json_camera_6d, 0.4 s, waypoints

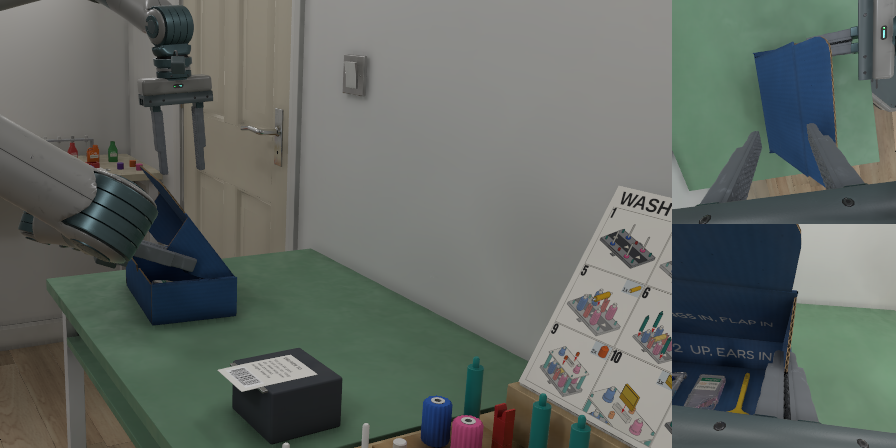R -268 70 1478, 84 30 45, 39 26 -88, 3. L -292 -112 1552, 4 96 27, -90 15 -41, 60. Base. Camera 1298, 4 -97 -24
{"right": {"position": [-0.268, 0.070, 1.478], "rotation": [0.385, -0.917, -0.104, 0.386, 0.262, -0.885], "gripper": 0.003}, "left": {"position": [-0.292, -0.112, 1.552], "rotation": [0.431, 0.227, -0.873, -0.901, 0.149, -0.407], "gripper": 0.060}, "base": [0.000, 0.000, 0.000]}

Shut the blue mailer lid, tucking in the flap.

{"right": {"position": [-0.269, 0.070, 1.478], "rotation": [0.382, -0.918, -0.109, 0.386, 0.265, -0.884], "gripper": 0.005}, "left": {"position": [-0.293, -0.112, 1.553], "rotation": [0.427, 0.228, -0.875, -0.903, 0.147, -0.403], "gripper": 0.060}, "base": [0.000, 0.000, 0.000]}
